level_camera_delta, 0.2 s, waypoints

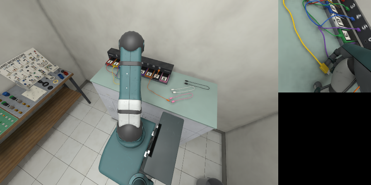R -27 776 608, 12 99 -7, -12 9 99, 30, tips 15 16 116, 15 79 116, 6 44 72. Base. Head -66 55. Camera 784, 0 82 57, 100 0 0

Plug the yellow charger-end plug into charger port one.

R501509496502500500480t501514496i502485496m500500497 B500500500
